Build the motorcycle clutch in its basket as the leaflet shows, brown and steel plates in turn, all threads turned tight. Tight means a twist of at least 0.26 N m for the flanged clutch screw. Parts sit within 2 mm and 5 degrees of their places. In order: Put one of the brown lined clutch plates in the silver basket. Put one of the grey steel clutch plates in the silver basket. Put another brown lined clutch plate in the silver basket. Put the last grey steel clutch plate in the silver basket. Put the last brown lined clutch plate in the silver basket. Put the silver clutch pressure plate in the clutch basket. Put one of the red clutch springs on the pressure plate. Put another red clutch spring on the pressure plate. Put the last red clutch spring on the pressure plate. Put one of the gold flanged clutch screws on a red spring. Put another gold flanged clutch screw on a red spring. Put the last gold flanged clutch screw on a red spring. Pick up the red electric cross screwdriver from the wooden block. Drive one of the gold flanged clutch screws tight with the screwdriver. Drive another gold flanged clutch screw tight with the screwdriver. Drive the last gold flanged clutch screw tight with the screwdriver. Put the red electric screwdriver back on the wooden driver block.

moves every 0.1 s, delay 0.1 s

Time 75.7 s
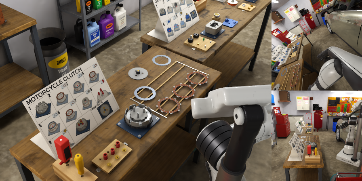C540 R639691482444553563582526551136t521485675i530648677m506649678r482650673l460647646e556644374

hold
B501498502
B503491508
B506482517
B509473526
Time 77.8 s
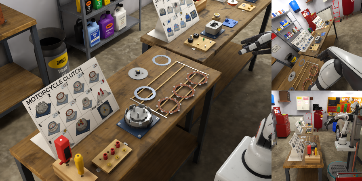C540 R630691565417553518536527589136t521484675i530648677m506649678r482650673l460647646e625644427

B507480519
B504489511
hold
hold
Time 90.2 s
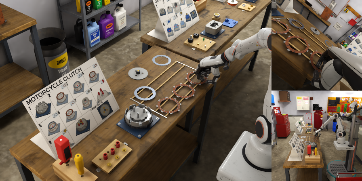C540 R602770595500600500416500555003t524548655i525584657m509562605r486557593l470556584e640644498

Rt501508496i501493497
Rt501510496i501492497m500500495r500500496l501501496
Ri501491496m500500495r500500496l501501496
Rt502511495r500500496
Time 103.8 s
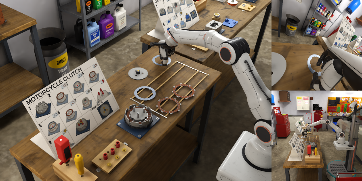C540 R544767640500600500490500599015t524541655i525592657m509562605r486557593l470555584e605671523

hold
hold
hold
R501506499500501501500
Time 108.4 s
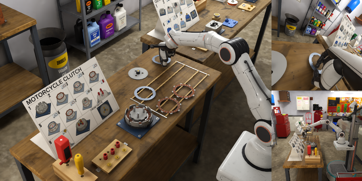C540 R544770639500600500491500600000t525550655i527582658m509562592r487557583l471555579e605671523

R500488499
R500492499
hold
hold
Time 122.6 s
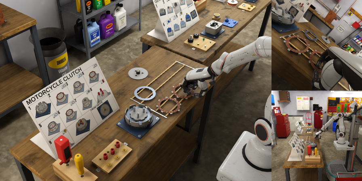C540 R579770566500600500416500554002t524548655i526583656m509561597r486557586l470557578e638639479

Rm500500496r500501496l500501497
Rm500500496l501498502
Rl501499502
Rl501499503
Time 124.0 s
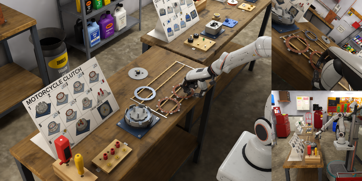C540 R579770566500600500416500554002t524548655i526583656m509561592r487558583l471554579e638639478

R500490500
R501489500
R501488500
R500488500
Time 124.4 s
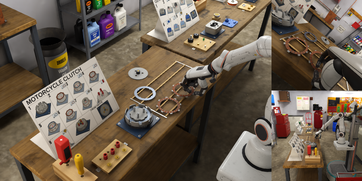C540 R579767566500600500416500554002t524548655i526583657m509561592r487558583l471554579e639638476

R500490499
R500494499
hold
hold
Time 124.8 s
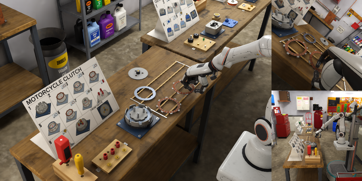C540 R579763566500600500416500554002t524548655i526583657m509561592r487558583l471554579e640638473

hold
R500488499
R498477498
R488472492
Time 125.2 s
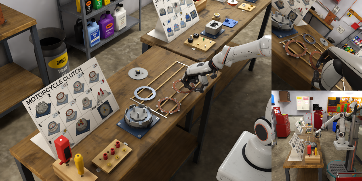C540 R579759566500600500416500554002t524548655i526583657m509561592r487558583l471554579e640638472

R477475485500501500500
R469481479
R466487476
R464490476499500499500
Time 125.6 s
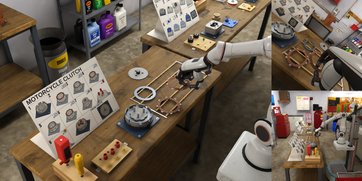C540 R569750559501600500417500555002t524548655i526583657m509561592r487558583l471554579e643637465

R464491476499501499500
R464491475
R465491474
R467492473499501501500
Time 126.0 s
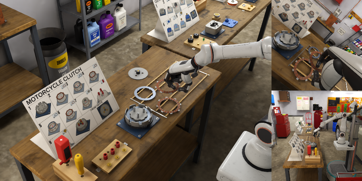C540 R553746548503600500417502556002t524548655i526583657m509561592r487558583l471554579e644637464

R468492472
R468492470499501500500
R469494469
R471495468
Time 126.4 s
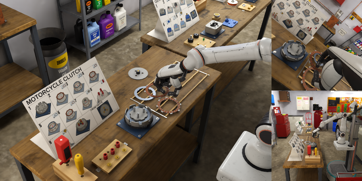C540 R539743536504600499418504557002t524548655i526583657m509561592r487558583l471554579e644637464

R472495467499501501500
R473495466499501500500
R473495466
R474497466499501500500
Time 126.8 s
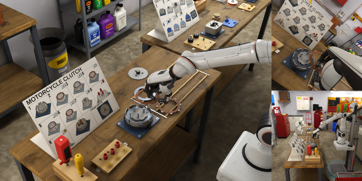C540 R526741521504600499419504558002t524548655i526583657m509561592r487558583l471554580e642637466

R476501468
R484512478
R491523489
R498526496
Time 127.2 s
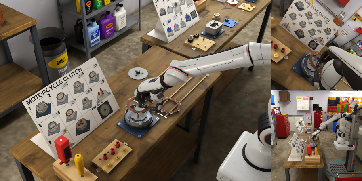C540 R517745510505600499420505559002t524548655i526583657m509561592r487558583l471554579e636638467

R501521500
R502511501
R502504501
R501499500
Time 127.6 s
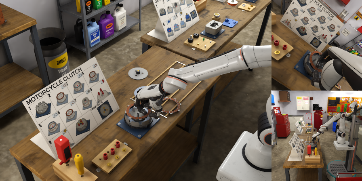C540 R517752509505600498419505559002t524548655i526583657m509561592r487558583l471554580e632638468

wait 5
R502499501
hold
hold
hold
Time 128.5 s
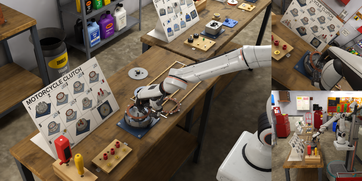C540 R517752509504600498419505559002t524548655i526583657m509561592r487558583l471554580e632638468

R502504500
R502508500501500501500
R502511500
R501510500
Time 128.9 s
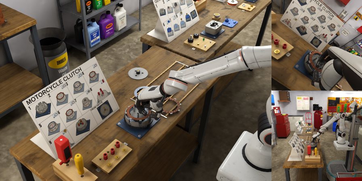C540 R517755509504600499419504559002t524548655i526583657m509561592r487558583l471554580e632638468

hold
R501501500l500498502
Ri501491496
hold
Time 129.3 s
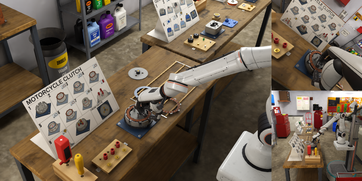C540 R517757509503600499419503559002t524548655i526583657m509561591r487558583l471553580e631638469

Rt502511495i501493497
R501502500t501504499i501497499
Rt500499500i500500499l500501499
R501502501t500498500i500501500
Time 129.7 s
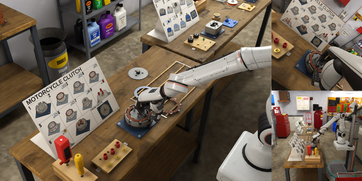C540 R517757509503600499419503559002t524548655i527583657m509561591r487558582l470552581e631638469

Rt500497500i500502500
Rt500497500i500503500l501500500
Rt500494500i499507500m500500503r500500502l501500501
Ri498507500m500500504r500499506l501501502
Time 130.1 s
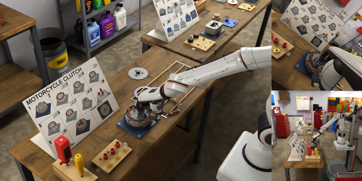C540 R517757509503600500419503559006t524545655i527586657m509560591r487558582l470553580e631638469

Rm500502510l500502503
Rm500501511r500497505l500502503
Rm500501510r499500503
Rm499502510r499500503
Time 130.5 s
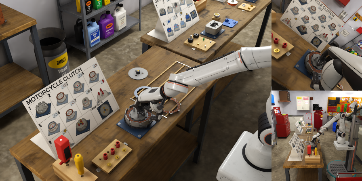C540 R517756509503600500419502559014t524541655i525592657m509560601r487556589l469555584e631638469

Rm499503510
Rm499504508r500500503
hold
R502502500m500502503r500501502
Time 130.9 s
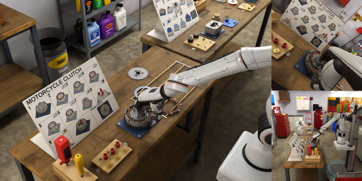C540 R517756509503600500419502559015t524541655i525592657m508562610r486556592l469555584e631638468

R502488500m500502503
R501470500m500502502
R500459500m500498497
R501462500m500497495
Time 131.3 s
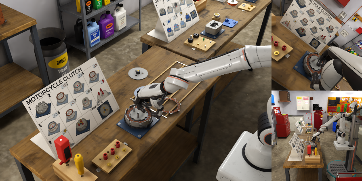C540 R517748509503600499419503559016t524541655i525592657m509565613r486557593l470555584e634638468

R501476500m500497495
R501491500m500499497
Rm500500497
hold
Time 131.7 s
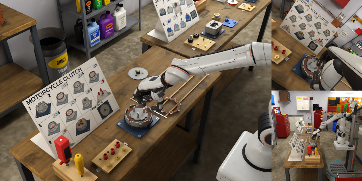C540 R517740509503600499419503559015t524541655i525592657m509561607r486557593l470555584e638638466

R501499501t500499500i499502500
R501493505t500493500i499507500
R501488510t498488506i497512506
R500493522500501500500t495486514i497515516
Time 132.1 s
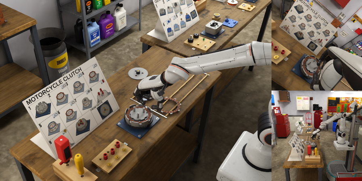C540 R517738511504600499419503559021t524537655i524597657m509562605r486557593l470555584e638638466

R499503535t498485519i499511518
R499511544500501501500t502483515i500515513
R499512546t501483508i500517506
R500513547t500484502i499520502
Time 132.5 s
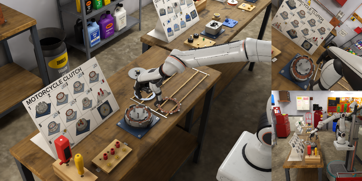C540 R516740526503600498420504560052t522516675i522616677m509562605r486557593l470555584e633638469

R499513547501501502500t500483500i500518500
R499514547t501481500i501513500
R499513547502501502500t500482499i501514499
R499513547t499488498i500511498
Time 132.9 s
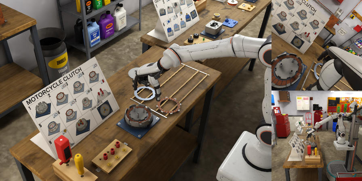C540 R515747546502600498420503560087t522492677i522639678m509562605r486557593l470555584e624640477

R500513546
R500517541502501502500
R500522534t500499500
R500522521
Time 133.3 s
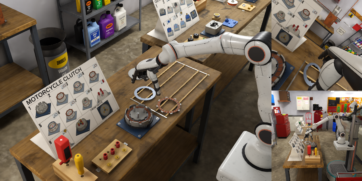C540 R515754565501600499421501561099t521484675i521648676m509562605r486557593l470555584e616644487

R501519509
R501511501
hold
hold
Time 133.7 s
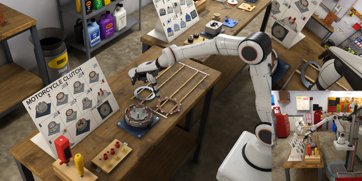C540 R515761569500600500421500561100t521484675i521648676m509562605r486557593l470555584e613647492

hold
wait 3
R500499499
hold
hold
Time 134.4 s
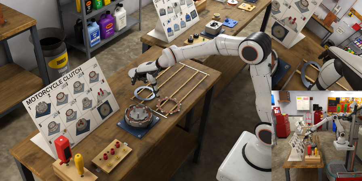C540 R514761569500600500421500561100t521484675i521648676m509562605r486557593l470555584e613647492

hold
R501507500t500504501i500496501
R501514501t500505501
R501517501i500496501
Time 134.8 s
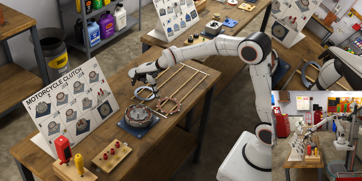C540 R514763569500600500421500561096t522486676i521646677m509562605r486557593l470555584e612647492

R501513501
R501507500
Ri500496501
hold
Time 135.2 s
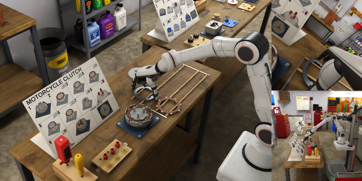C540 R514768569500600500421500561092t521489676i521643678m509562605r486557593l470555584e610649494

Rt500501501
Ri500497502
hold
Rt500504501i500496501
Rt500505500i500497500
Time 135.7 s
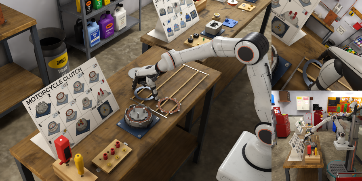C540 R514768569500600500421500561091t522489677i521641679m509562605r486557593l470555584e610649494

Ri500498499
Rt500504500i500501499
Rt500505500i500503498
Rt500506500i500503498
Rt500506500i500508498
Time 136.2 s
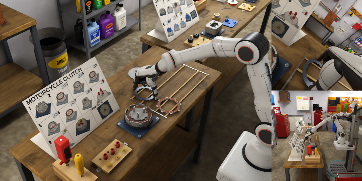C540 R514767570500600501421499561085t521492676i521635680m509562605r486557593l470555584e610649494

Rt500507500
Rt500508501
Rt500508501
Rt500509501
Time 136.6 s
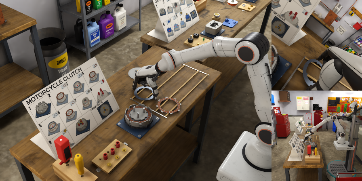C540 R514768569500600500421500561083t521496676i521640679m509562605r486557593l470555584e610649494

hold
hold
Rt500507500
hold
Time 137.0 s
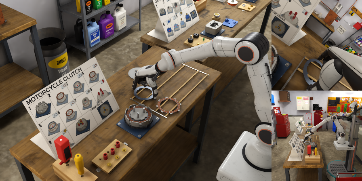C540 R514767569501600500421501561080t521499676i521641679m509562605r486557593l470555584e610649494

R501502499t500507500
Rt500508501
Rt500506501i500499500
Rt500510501i500495501m500500496r500501497l501501497
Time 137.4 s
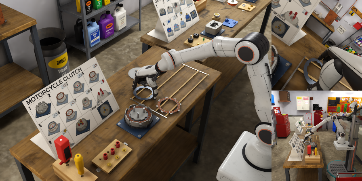C540 R514767569501600500421501561078t521502676i521641678m509562605r486557593l470555584e610649494

Rt500511501i500494502r500500496l501501496
Ri500496501m500500495r500500496
Rt501511501m500500495r500500496l501501496
Rr500500496
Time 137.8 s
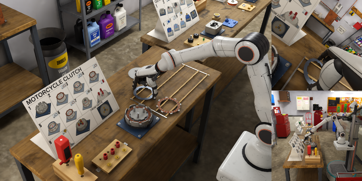C540 R514767569501600500421501561076t521503676i521639679m509562601r486557590l470556581e610649494

Rm500500496r500501496l501501497
Rm500500496r500501496l500501497
hold
R501501500m501500496r499501496l500501497
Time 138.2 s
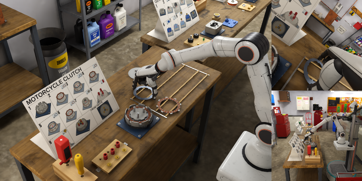C540 R514767569501600500421501561076t521503676i521640679m509562595r486558584l470558576e610649494

R501499500m501501496l500501497
R501495500
R501489499m500501498r500502498l500501498
R501482499
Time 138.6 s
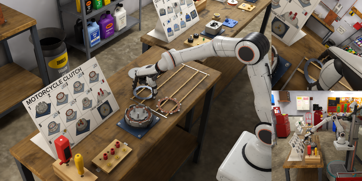C540 R514766569500600500421500561074t522506677i521640679m510563590r486559581l469559573e610649494

R501480499t500505500i500495501m500501499
R500487500t500503500i500497500r500502499
Rt499498499i500505498m499499516r500497514l501496512
R501500500t499501500i500504498m499498516
